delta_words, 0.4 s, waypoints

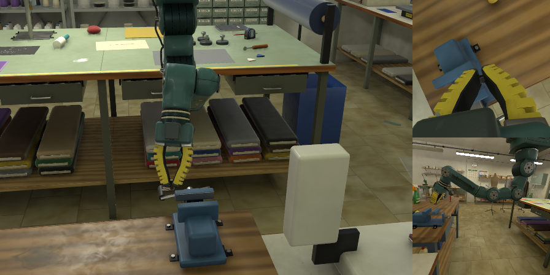R -71 517 895, -5 86 -50, -100 -1 8, 3. Base. Camera 656, 0 41 91, 100 -1 0

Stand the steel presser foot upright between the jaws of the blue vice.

R right 63 down 7 away 7 ccw 14 close 3 B500500500
